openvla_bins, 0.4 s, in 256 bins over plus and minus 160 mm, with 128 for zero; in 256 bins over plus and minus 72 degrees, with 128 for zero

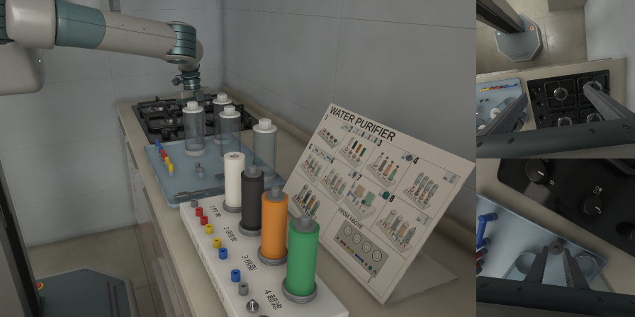R -152 -102 1427, 11 95 30, 74 -28 61, 33. L -471 -542 1434, 1 91 40, -38 -37 85, 128. Base. Camera 532, -1 -91 -40

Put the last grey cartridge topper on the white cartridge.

128 133 130 128 128 128 66 128 128 128 128 128 128 255 128 128 128
